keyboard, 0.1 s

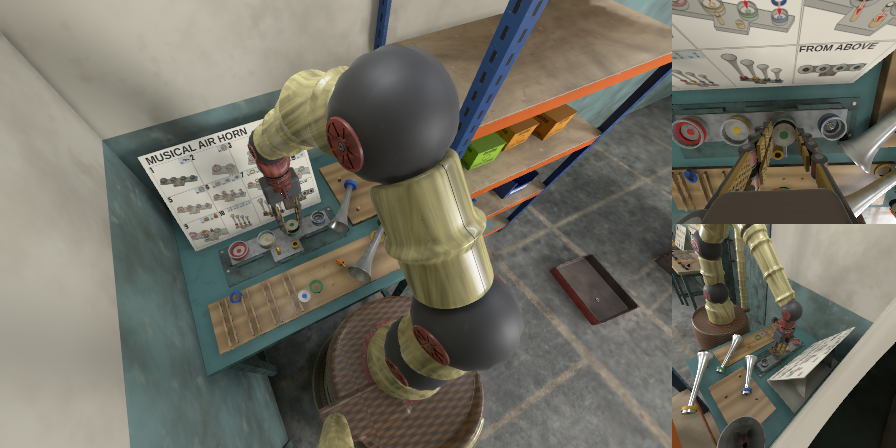R -131 703 424, 5 99 -10, 90 0 44, 37. Camera 774, 0 86 51, 100 0 0

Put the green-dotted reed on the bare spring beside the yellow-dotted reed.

> f1 s1 x2
